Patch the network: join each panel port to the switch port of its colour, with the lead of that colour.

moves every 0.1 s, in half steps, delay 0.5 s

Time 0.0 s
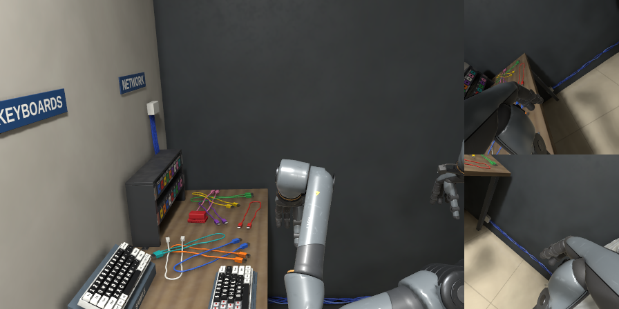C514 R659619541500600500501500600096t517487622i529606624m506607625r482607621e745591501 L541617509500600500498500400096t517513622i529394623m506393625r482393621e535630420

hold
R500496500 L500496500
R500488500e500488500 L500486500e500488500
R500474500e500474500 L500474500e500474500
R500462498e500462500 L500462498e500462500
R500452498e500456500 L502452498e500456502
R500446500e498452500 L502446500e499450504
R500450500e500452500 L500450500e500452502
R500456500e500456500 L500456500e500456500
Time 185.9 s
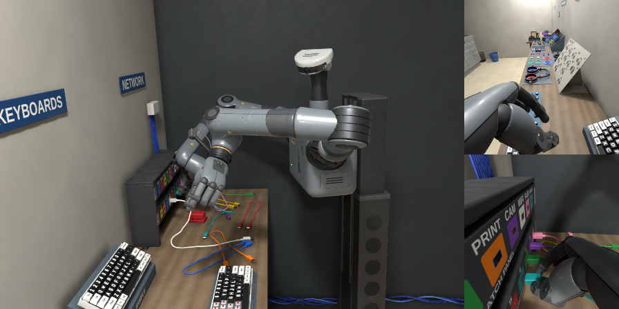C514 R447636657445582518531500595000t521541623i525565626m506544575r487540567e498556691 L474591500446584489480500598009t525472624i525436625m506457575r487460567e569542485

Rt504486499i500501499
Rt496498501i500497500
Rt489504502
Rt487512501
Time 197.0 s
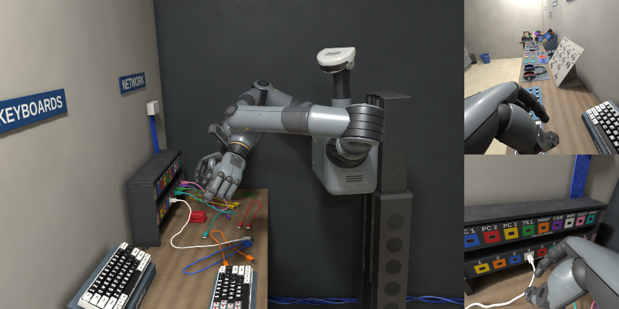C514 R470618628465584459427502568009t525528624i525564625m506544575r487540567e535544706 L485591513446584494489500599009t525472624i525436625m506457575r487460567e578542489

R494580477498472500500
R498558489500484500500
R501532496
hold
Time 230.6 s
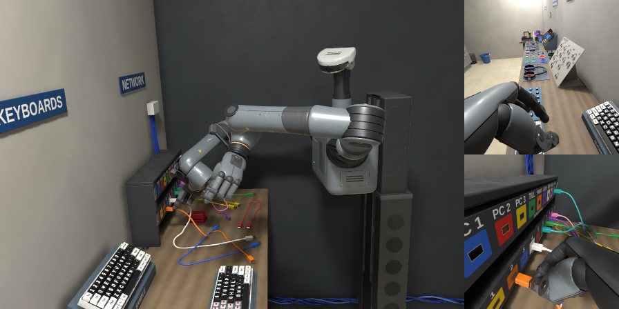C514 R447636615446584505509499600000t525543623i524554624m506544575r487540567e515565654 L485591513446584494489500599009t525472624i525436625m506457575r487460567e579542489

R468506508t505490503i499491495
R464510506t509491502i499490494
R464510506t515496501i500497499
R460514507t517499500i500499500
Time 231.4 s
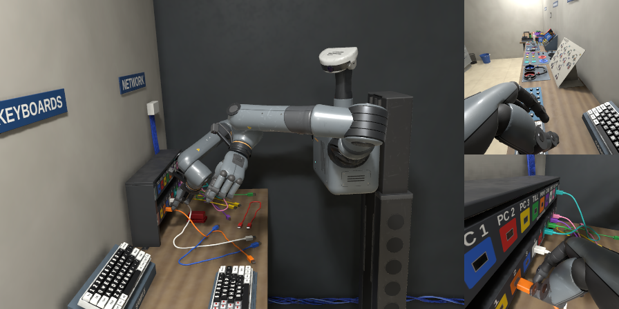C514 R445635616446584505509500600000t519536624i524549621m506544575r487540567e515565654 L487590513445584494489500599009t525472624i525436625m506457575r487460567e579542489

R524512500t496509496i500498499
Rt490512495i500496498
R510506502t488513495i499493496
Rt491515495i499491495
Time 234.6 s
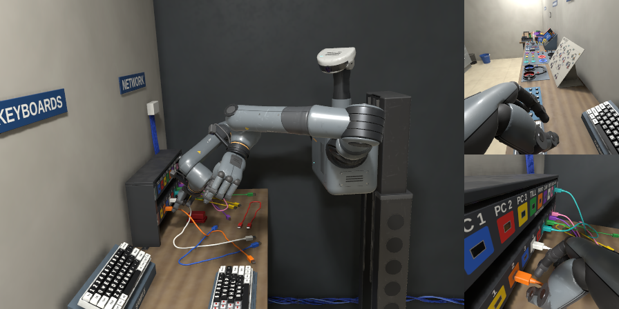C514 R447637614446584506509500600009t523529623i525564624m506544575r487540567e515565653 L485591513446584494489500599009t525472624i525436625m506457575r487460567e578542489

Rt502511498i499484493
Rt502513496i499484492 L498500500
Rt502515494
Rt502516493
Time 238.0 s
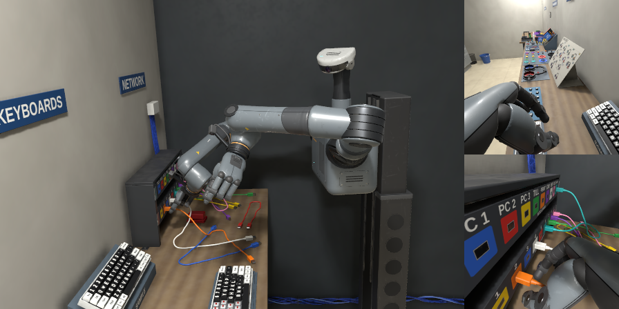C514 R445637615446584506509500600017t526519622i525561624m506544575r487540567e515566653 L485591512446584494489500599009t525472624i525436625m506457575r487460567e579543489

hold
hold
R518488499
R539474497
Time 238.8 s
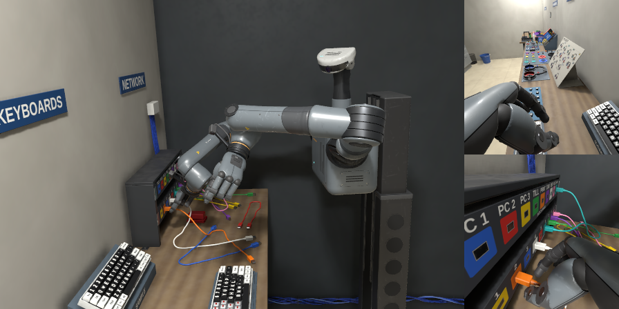C514 R446637615446584505509500600010t526528624i525565625m506544575r487540567e515566653 L485591513446584494489500599009t525472624i525436625m506457575r487460567e579542489

R604450500500476498500e520440544
R605452503500474498500e526432535
R607456503500472498500e529438534
R609458505500468500500
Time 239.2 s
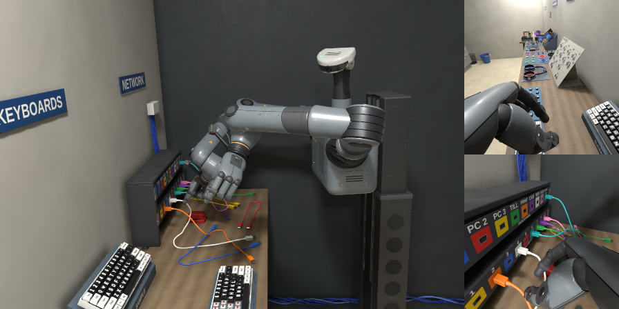C514 R461627614446584502504501600010t526528624i525565625m506544575r487540567e515557661 L485591513446584494489500599009t525472624i525436625m506457575r487460567e579542489

R611464506500464500500
R607468505500462498500
R583480503502468498500
R555490500502474498500
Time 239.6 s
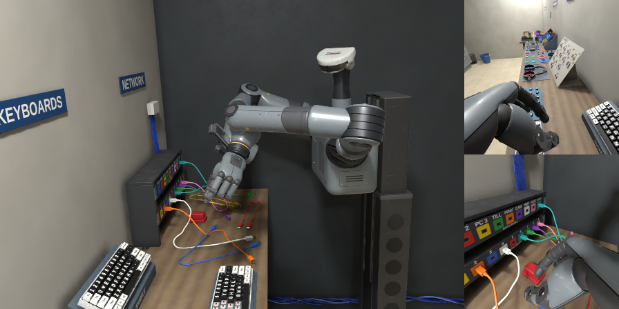C514 R483616615446584491485500599010t526528624i525565625m506544575r487540567e520543670 L485591513446584494489500599009t525472624i525436625m506457575r487460567e579542489

R527498499500484498500
R508500499
hold
hold
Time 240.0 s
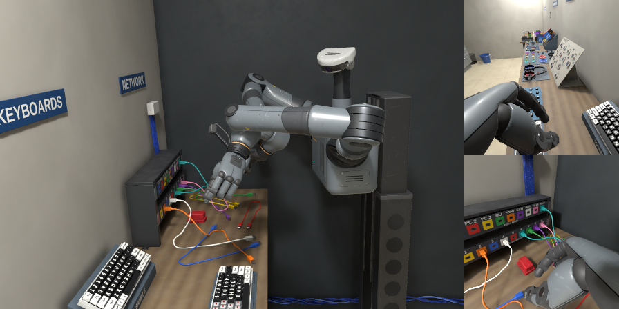C514 R506609616450584478460500592010t526528624i525565625m506544575r487540567e526534679 L485591513446584494489500599009t525472624i525436625m506457575r487460567e579542489

hold
B502500491
B506500475
L495500503 B511500454
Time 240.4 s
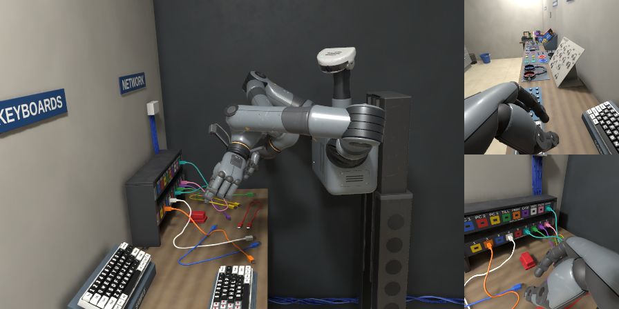C514 R511609616453584473451500587010t526528624i525565625m506544575r487540567e528532681 L485591513446584494489500599009t525472624i525436625m506457575r487460567e579542489

B514499438
R495502507 B516499428
L499500506 B516499427
B515499432
B512499443
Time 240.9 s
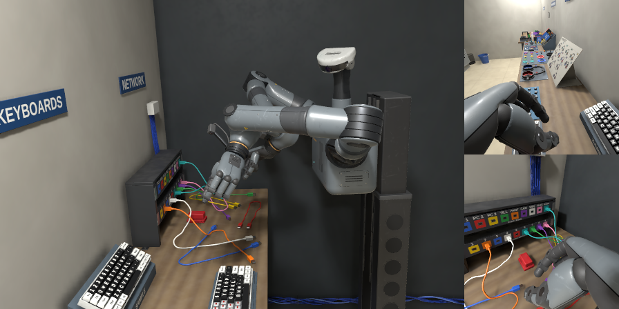C514 R511608617452584475453500588010t526528624i525565625m506544575r487540567e528532683 L483591515445584495491500600009t525472624i525436625m506457575r487460567e575542489

B509499459
R501500496 L501500496 B505499478
L503500494
L503498492
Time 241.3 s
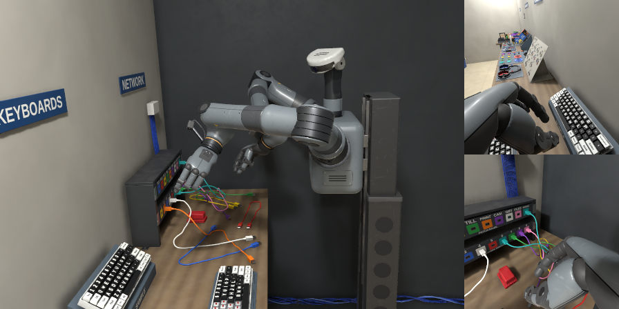C514 R507609636449584483470500595010t526528624i525565625m506544575r487540567e536532697 L460591541446584505509500600009t525472624i525436625m506457575r487460567e547542498

R503498496 L503498494
hold
hold
hold
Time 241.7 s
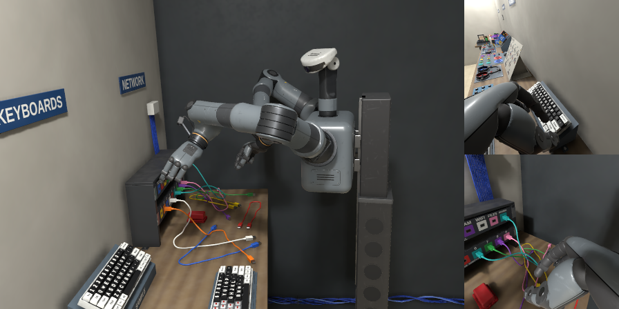C514 R507609649447584490482501598010t526528624i525565625m506544575r487540567e544532705 L449591561447584512522500598009t525472624i525436625m506457575r487460567e530542507

hold
hold
R492490521506502503500 L502508513500510500500 B500500500
R482482545511506508500 L503518531500520500500
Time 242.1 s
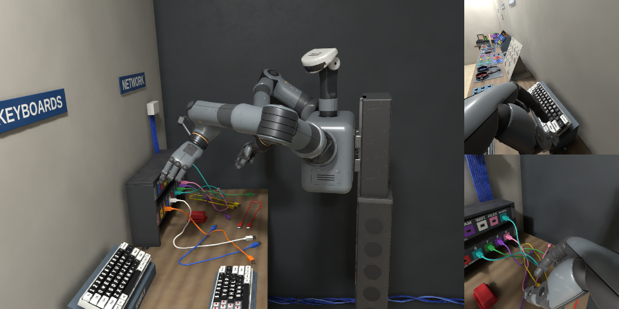C514 R508609648447584490482500598010t526528624i525565625m506544575r487540567e544532705 L450591559447584512521500598009t525472624i525436625m506457575r487460567e530542507

R473472572516510511500 L505530550500536500500
R467464594522514512500e548472525 L508540567502552498500
R465460601524518512500e551464519 L511546573502558498500
R467460602524518512500e547476521 L515550576502558500500
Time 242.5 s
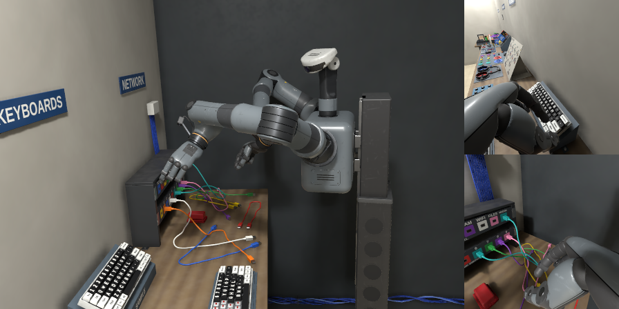C514 R507609648447584490482500598010t526528624i525565625m506544575r487540567e544532705 L450591559447584512521500598009t525472624i525436625m506457575r487460567e531542507

R467462604523518508500e542490526 L515554576502558500500
R469466604523520506500 L516558580502560498500
R474476587520518504500 L518558580500560498500
R483488562514512501500 L520560579500558498500
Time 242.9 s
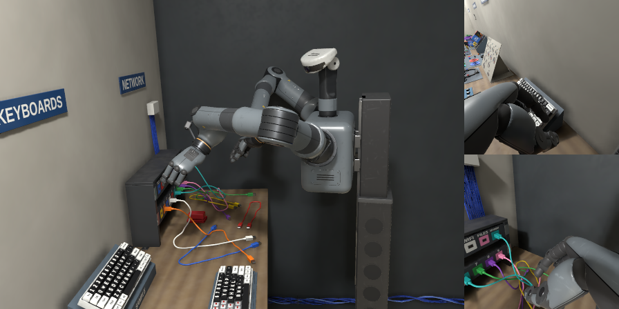C514 R502603663441581503489488599010t526528624i525565625m506544575r487540567e551528710 L451597570452584525545499589009t525472624i525436625m506457575r487460567e531544506

R490496531508506499500 L523564575502558498500
L525568574503560496500e460492529
L526572572500560498500
L526578570500558498500
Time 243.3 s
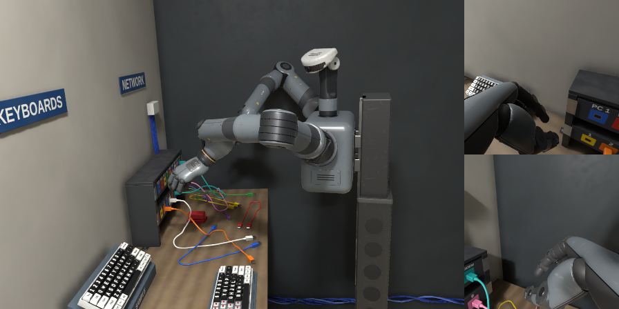C514 R494595686438574525503471596010t526528624i525565625m506544575r487540567e561525716 L455609587468584544579498562009t525472624i525436625m506457575r487460567e530545506

L528590568500558498500
L526594560500556498500
L519586540500542498500
L511566518500524500500
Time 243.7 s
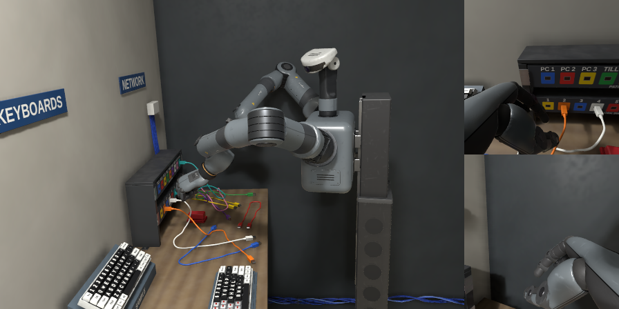C514 R492593695439572533509465593010t526528624i525565625m506544575r487540567e562526717 L460620602488584553596496528009t525472624i525436625m506457575r487460567e522544511

L505536505502512500500
R502498498 L502512500
hold
hold
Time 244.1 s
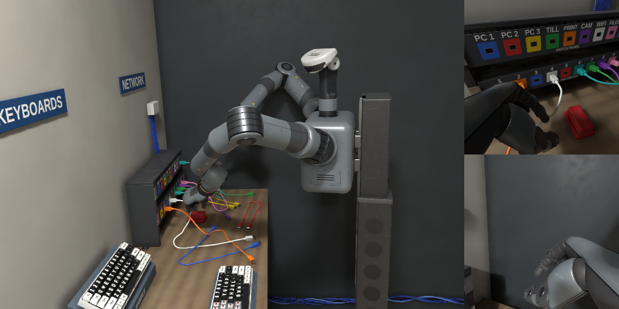C514 R492593694439572533509465593010t526528624i525565625m506544575r487540567e562526717 L467640618515584552598495481009t525472624i525436625m506457575r487460567e508545523

L518506499498502500500
L539514499500504500500
L549520499500506500500
L545522498
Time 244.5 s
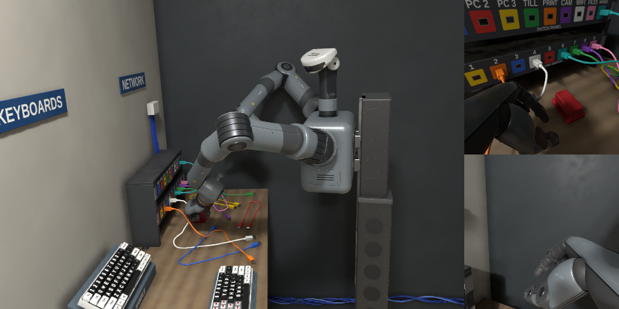C514 R492593694439572533509465593010t526528624i525565625m506544575r487540567e562526717 L469649621521583551595495469009t525472624i525436625m506457575r487460567e503550527

L527528499500502500500
L510534500
L504530501
L500520498
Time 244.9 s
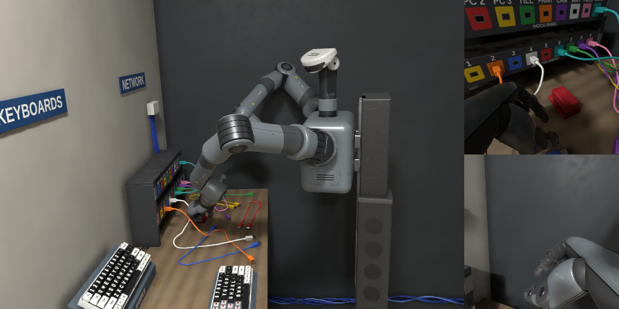C514 R492593695439572533509465593010t526528624i525565625m506544575r487540567e562526717 L473651621522584550594494468009t525472624i525436625m506457575r487460567e504552525

L497510493
L496502487
L495500485
L495500485
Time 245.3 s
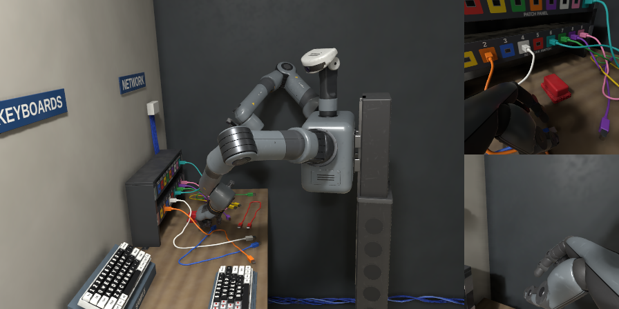C514 R492593694439572533509465593010t526528624i525565625m506544575r487540567e562526717 L479657620523584549594494466009t525472624i525436625m506457575r487460567e504559522

L497504491
L500506498
L500506500
hold
